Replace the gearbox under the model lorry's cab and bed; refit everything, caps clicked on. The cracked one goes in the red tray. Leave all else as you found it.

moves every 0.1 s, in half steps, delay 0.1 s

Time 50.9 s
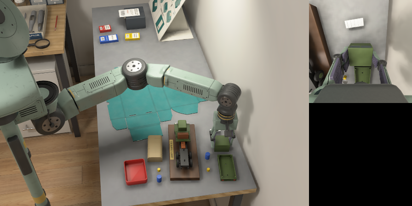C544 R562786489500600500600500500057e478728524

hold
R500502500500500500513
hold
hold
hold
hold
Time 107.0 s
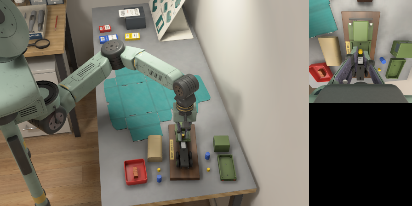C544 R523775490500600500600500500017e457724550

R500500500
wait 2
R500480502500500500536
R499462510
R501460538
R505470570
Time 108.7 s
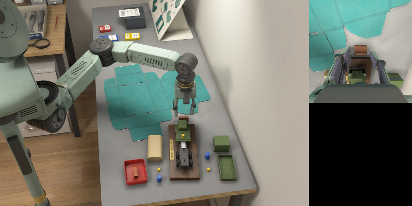C544 R526781526500600500600500500054e443729561

hold
hold
hold
R500508500
R500520500500502500500
R500526500
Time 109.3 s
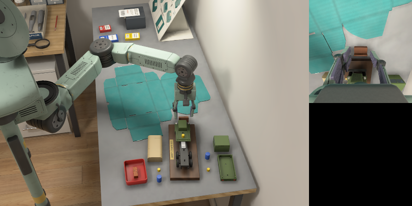C544 R526783526500600500600500500054e443730561

R500524500
R500518500
R500514500
hold
hold
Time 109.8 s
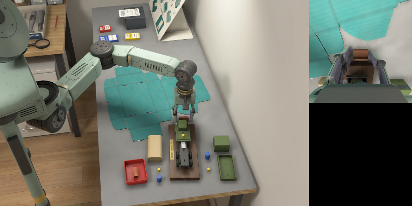C544 R526789526500600500600500499054e443733562

R500500500500500500483
hold
hold
hold
hold
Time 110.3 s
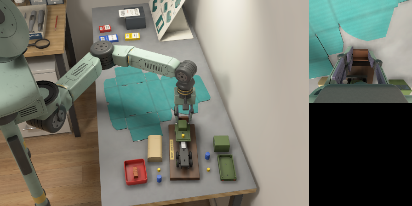C544 R526789526500600500600500499042e443733562

hold
R500500500500500500494
hold
hold
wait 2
R500482500
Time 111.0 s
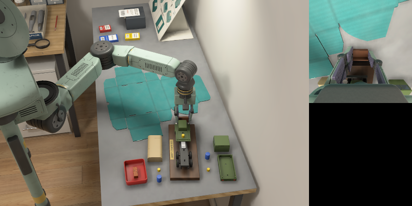C544 R526789526500600500600500499041e443733562

R500460500
R500436496
R499422486
R497420460
R495432432
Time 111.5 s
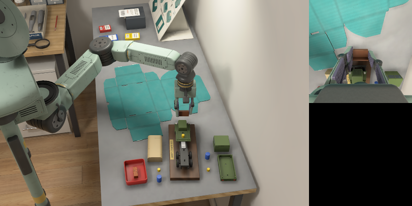C544 R526776525500600500600500499041e443726560

R494446412
R493454404500498500500
R491466402
R491478404
R495510426e532508476
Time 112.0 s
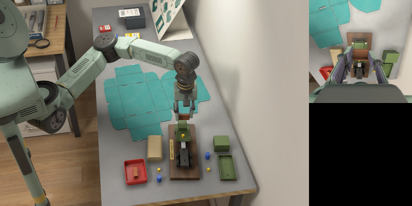C544 R524762502500600501600500500041e451717553

R497542450e523524488
R498552478
R500540494
R498522500
hold
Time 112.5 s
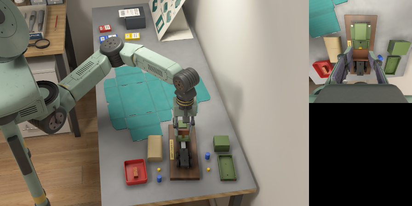C544 R523769490500600500600500500041e456721550

hold
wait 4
R502500500
R502502502
R502504502
R500508500
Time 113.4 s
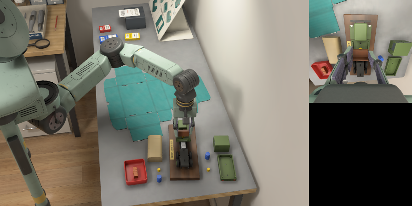C544 R523770491500600500600500500041e456722550

R500510500
R500510500
R500510500
R500510500
R500512500
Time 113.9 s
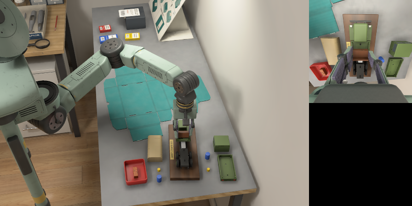C544 R523773491500600500600500500041e456723550

R500510500
R500506500
R500502500
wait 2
R500502500500500500512
hold
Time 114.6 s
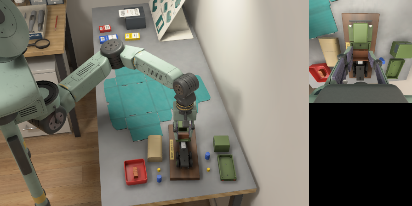C544 R523775491500600500600500500041e456724551

hold
hold
hold
hold
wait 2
R500482500
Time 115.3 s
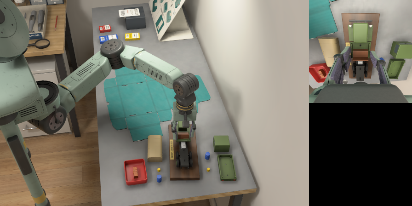C544 R523775491500600500600500500054e456724551

R500460500500500500516
R504438500
R514432499
R548454497
R584484496
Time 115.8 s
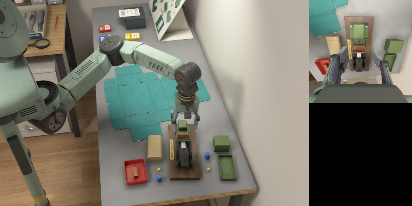C544 R526762491500600500600500500070e457718548

R600512497
R602528497500500500500
R598536495
R596544495
R576554497
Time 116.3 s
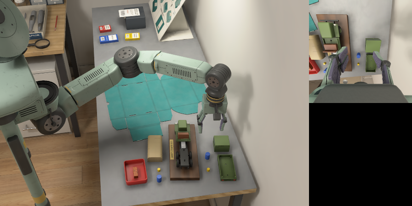C544 R552766490499600499600501500070e472720532

R554560500
R530554502
R512542499
R502524500
hold
